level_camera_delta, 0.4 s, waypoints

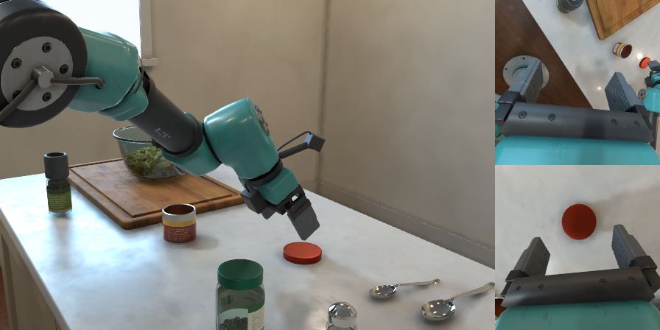R 73 326 824, 44 85 29, 54 1 -84, 94. L -426 120 915, 28 92 27, 96 -27 -7, 94. Camera 406, 0 27 96, 100 -1 0

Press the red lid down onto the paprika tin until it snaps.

R502504505500500499500 L500500500
